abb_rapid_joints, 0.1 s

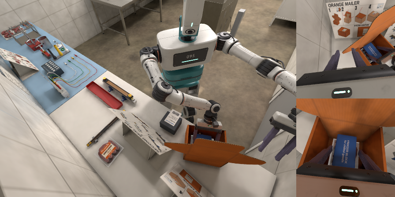R joints 94 -1 -117 82 -117 75 115, 565 -16 79, 53 -23 -82, -39 -92 0, 109. L joints 88 23 -54 50 -102 83 -24, 705 154 315, 38 -42 -82, -74 -67 0, 50. Torso joints 386. Base. Camera 791 -305 975, -59 2 -81, 17 98 -11
T_ROB_R: MoveAbsJ [93.9,-0.7,-117.4,81.6,-116.8,75.3,115.3], vmax, fine, tool0;
T_ROB_R: g_MoveTo 108.6;
T_ROB_L: MoveAbsJ [87.6,22.5,-53.6,50.3,-101.5,83.4,-24.1], vmax, fine, tool0;
T_ROB_L: g_MoveTo 50.2;
Set_torso [385.6];
Set_base [0.0,0.0,0.0];

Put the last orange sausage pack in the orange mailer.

T_ROB_R: MoveAbsJ [95.5,-0.1,-116.2,82.8,-115.6,76.5,114.5], vmax, fine, tool0;
T_ROB_L: MoveAbsJ [87.6,22.6,-53.6,50.5,-101.5,83.4,-24.0], vmax, fine, tool0;
